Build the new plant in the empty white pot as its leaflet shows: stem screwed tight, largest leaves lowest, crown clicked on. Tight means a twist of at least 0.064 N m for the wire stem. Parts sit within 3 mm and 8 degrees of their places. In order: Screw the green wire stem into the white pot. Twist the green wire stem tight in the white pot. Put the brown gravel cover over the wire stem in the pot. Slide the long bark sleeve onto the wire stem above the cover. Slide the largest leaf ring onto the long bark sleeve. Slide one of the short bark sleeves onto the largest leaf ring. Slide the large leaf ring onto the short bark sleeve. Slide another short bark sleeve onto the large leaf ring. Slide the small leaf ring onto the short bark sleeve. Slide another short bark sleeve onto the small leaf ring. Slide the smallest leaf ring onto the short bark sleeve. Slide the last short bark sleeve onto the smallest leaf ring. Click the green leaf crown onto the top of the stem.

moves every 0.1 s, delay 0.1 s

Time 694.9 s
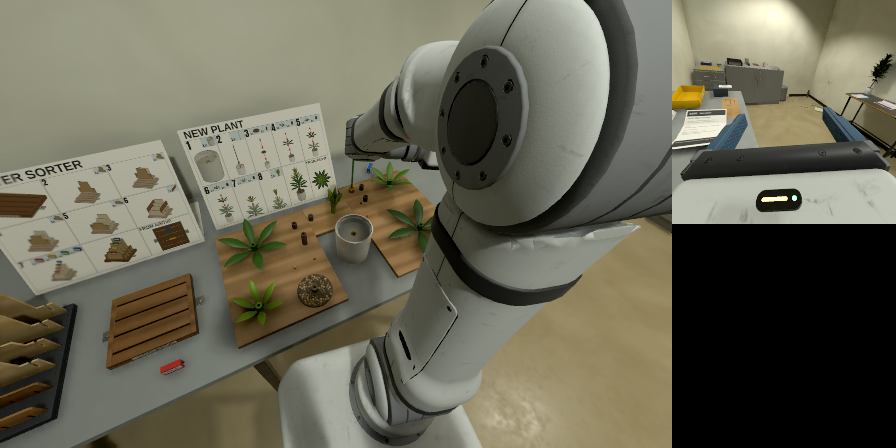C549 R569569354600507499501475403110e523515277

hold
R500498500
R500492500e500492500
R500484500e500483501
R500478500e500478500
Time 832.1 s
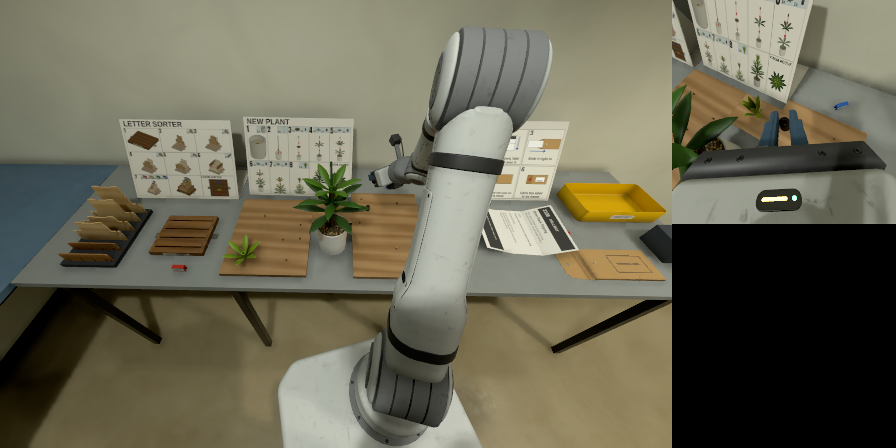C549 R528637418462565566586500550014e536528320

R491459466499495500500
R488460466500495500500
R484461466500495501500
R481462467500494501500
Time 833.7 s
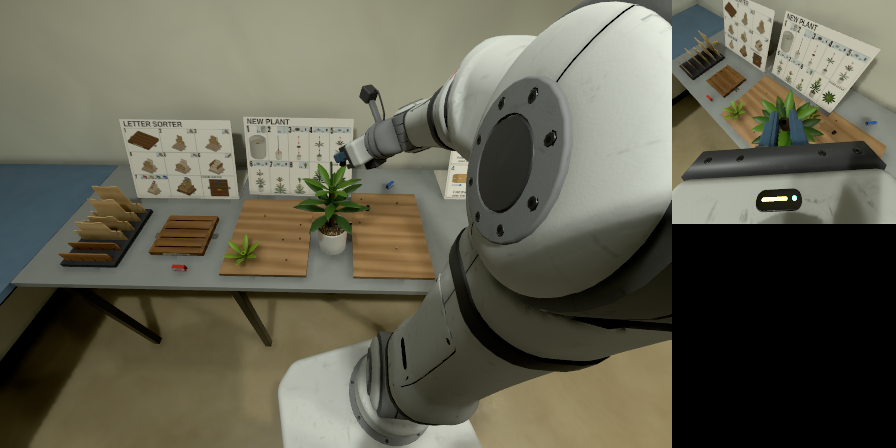C549 R500594383448564556573500568014e524515266

hold
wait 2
R496500505
R491500510
R486500514
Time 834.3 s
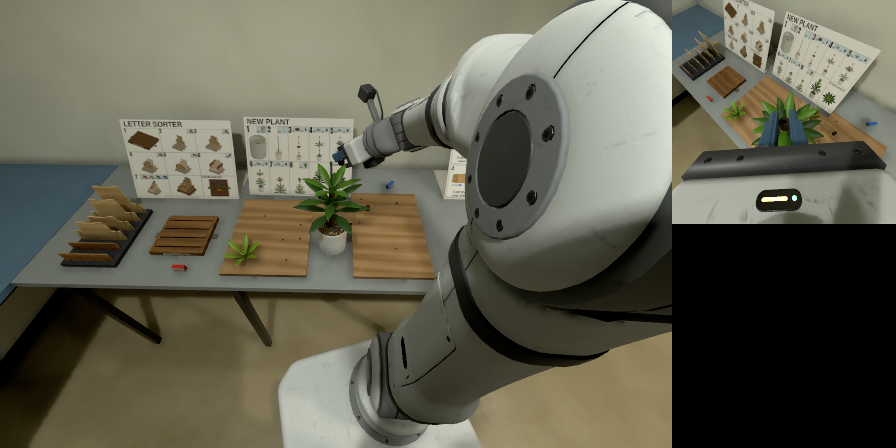C549 R499594385448564556573500568014e524515267

R485500515500499500500
R489503512
R494507507500500500500
R498508502
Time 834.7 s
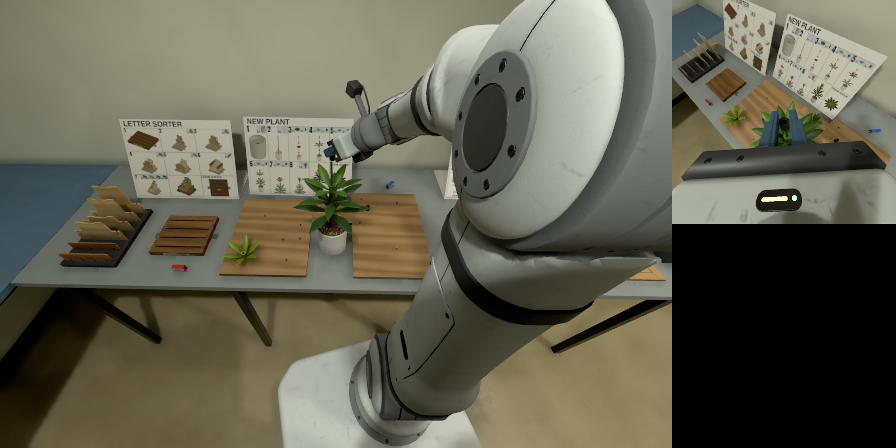C549 R494596390447564556573500569014e524515273

R500509500
R500514500
R500521500
R500529500
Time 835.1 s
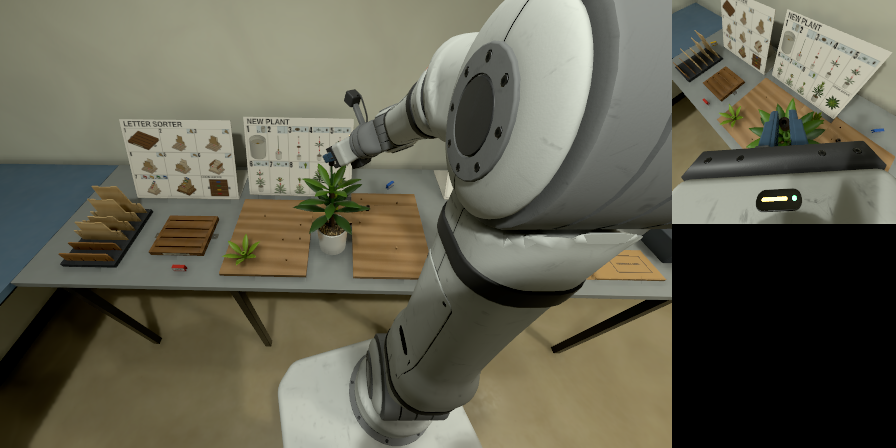C549 R494601390447564556573500569014e524515276

R500533500
R500530500
R500522500
R500514500
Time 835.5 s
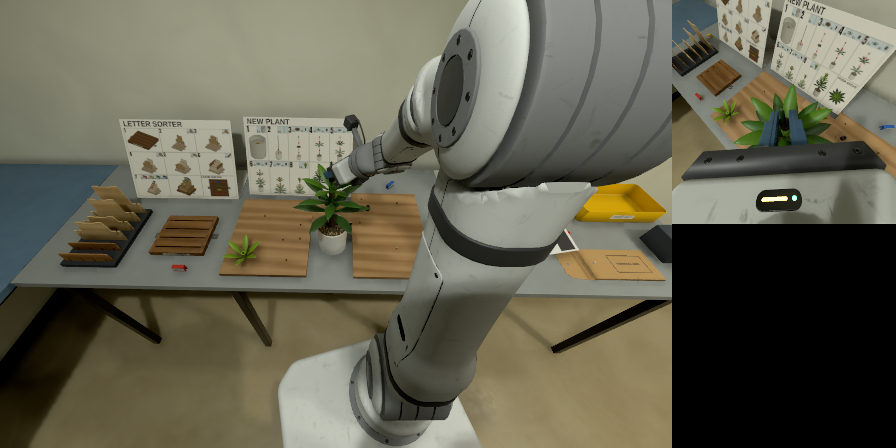C549 R493613390447564556573500569014e524516284

R500508500500500500510
R500504500500500500509
hold
hold
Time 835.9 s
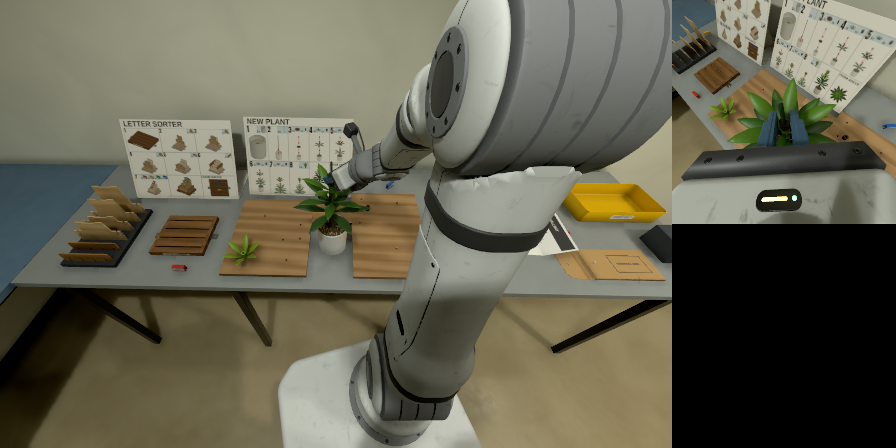C549 R493617390447564556573500569017e524516288

hold
hold
R504494495
R508489490
R511483483500499500500
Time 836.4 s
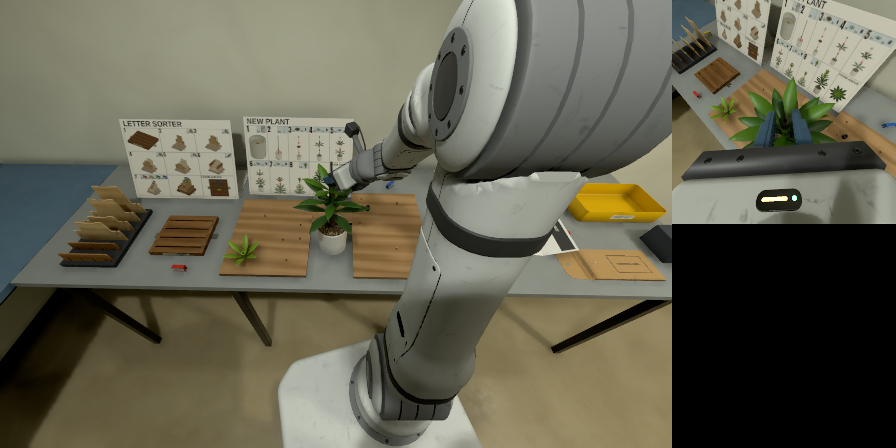C549 R494615389447564556573500569023e524516286

R509481477500497500500
R494482468500493500500
R478488461500490500500
R463498464500489500500
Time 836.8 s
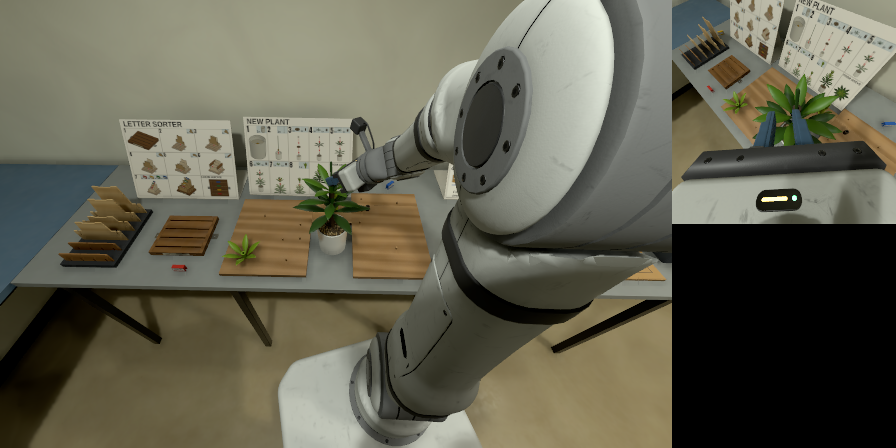C549 R494608378444564552568500573023e524515273

R455507470500490500500
R451516478500491500500
R451523484500493501500
R453528491500495501500
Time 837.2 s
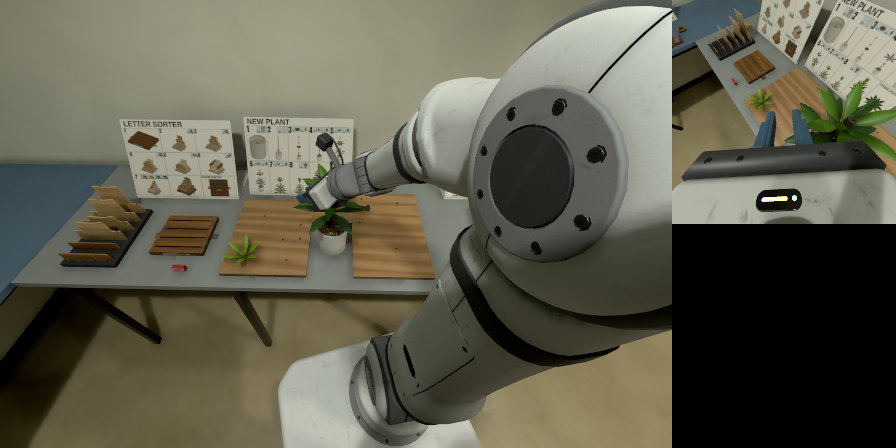C549 R476612366437564544557499582023e525515267

R455532496500496500500
R458535499500496500500
R461537501
R463539504499498500500
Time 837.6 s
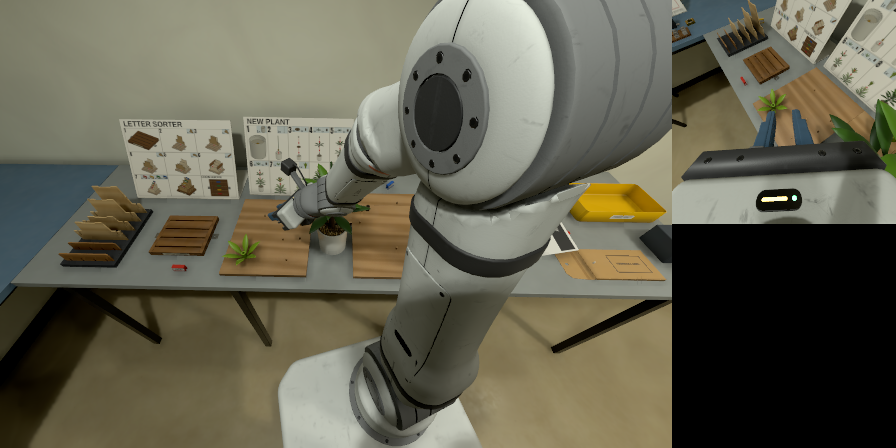C549 R457625364435564541552500585023e520516282

R464541505
R466544507
R468546508
R470548508
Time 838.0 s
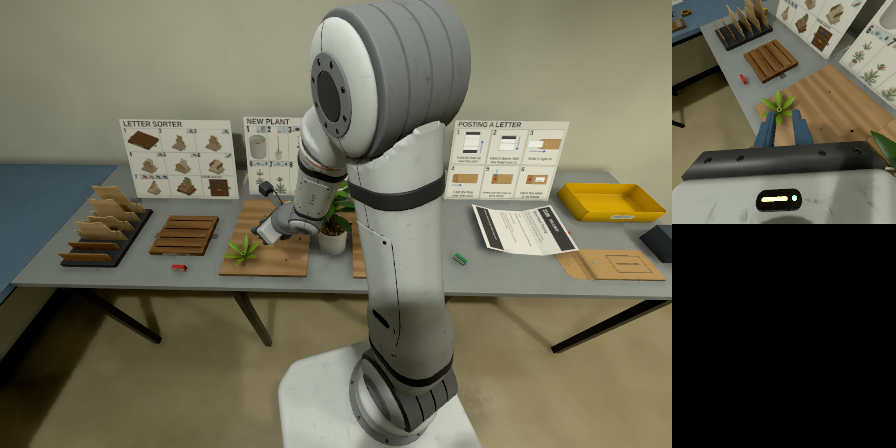C549 R442643366434564539551500586023e506521302

R473549508
R476549507
R479547506500501500500
R485538504
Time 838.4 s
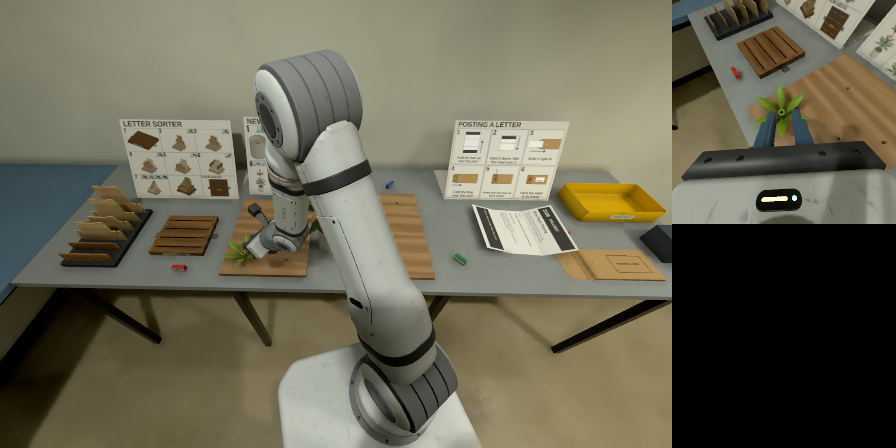C549 R431663369434564539551500586023e489535320

R490528503
R495517502500501500500
R497510500
hold
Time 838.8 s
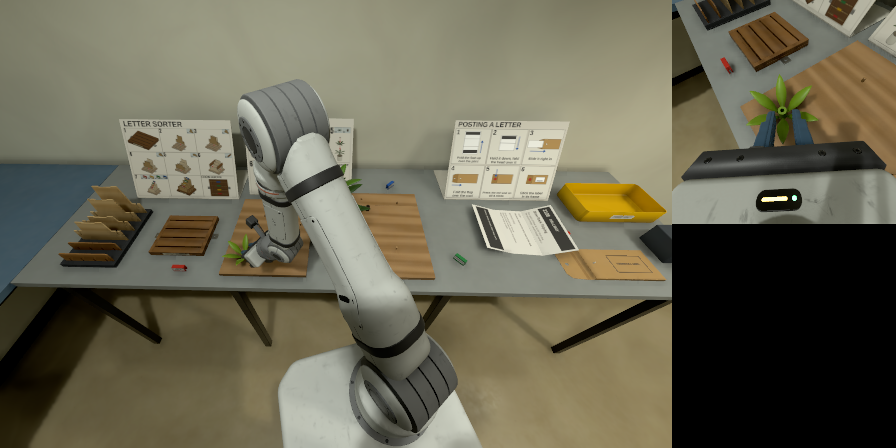C549 R427674371435564540552500585023e480545327

R500501500
hold
hold
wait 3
R496503501
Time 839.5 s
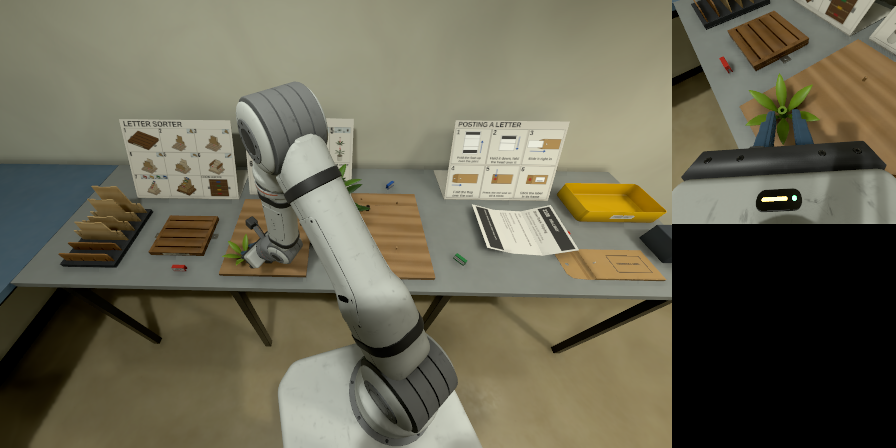C549 R427674371435564540552500585023e479546328

R493507502
R490510504
R489510505501500500500
R489510505
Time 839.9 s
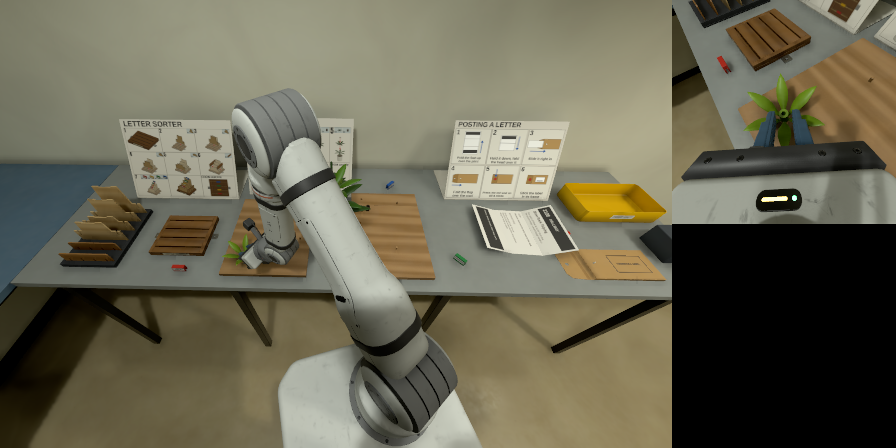C549 R424677372435564540552500585023e477548329

R491509505
R494506504
R496504502
R498502501
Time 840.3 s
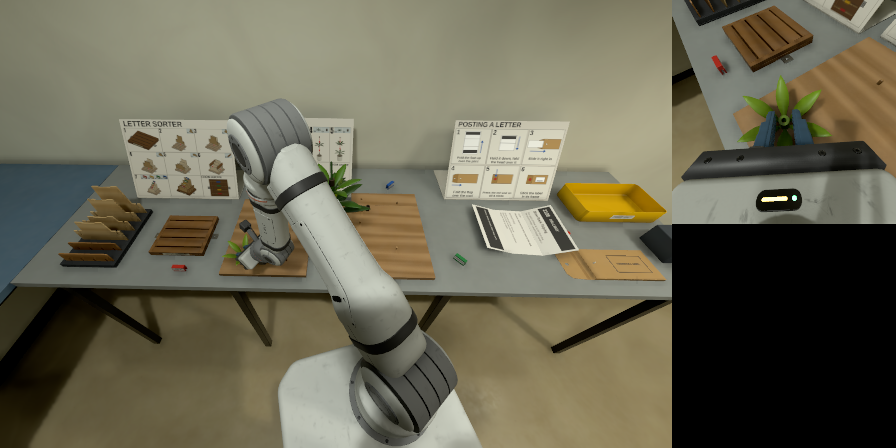C549 R420681374435564540552500585023e474552331

hold
R500501500500500499477
hold
hold
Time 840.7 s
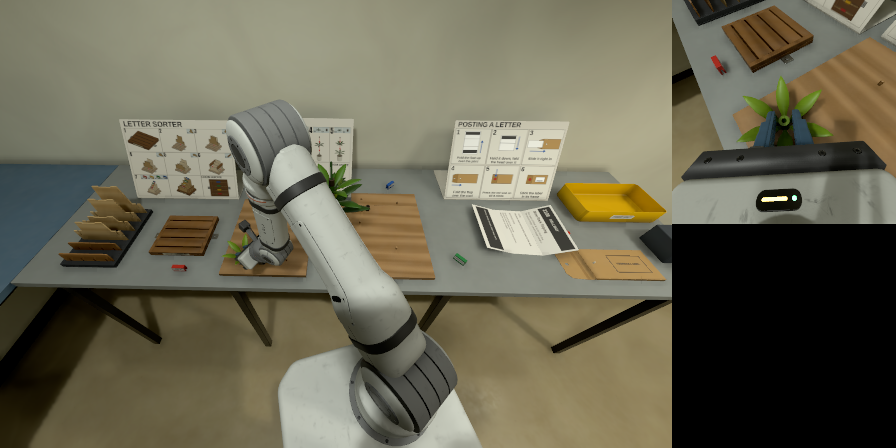C549 R420681374435564540552499585023e473553331

hold
hold
hold
R500493500
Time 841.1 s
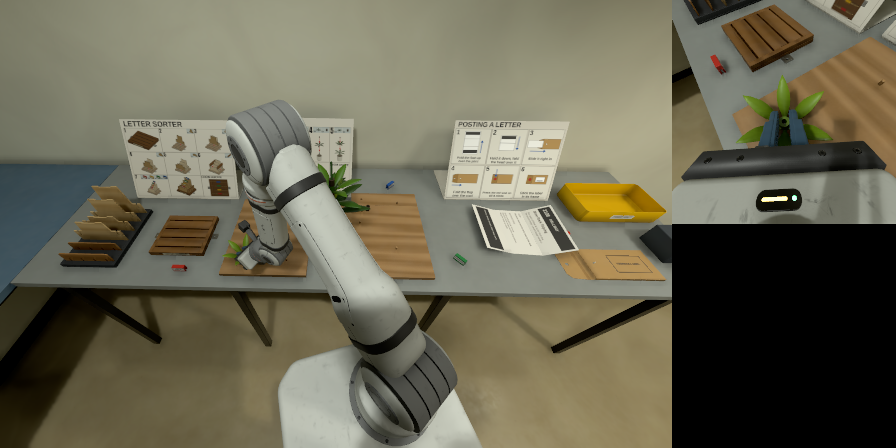C549 R420681374435564540552499585014e473553331

R500484500
R502473499
R504465499
R509456498500500501500
